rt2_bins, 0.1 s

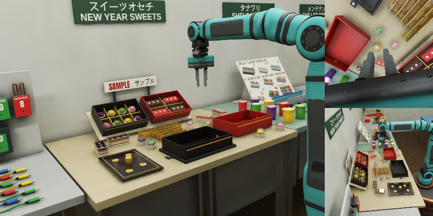R 601 186 1063, 0 0 -100, 29 96 0, 20. Camera -618 602 1246, 96 -18 -22, -20 -98 -7

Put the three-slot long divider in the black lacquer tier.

0 133 147 115 128 128 106 208
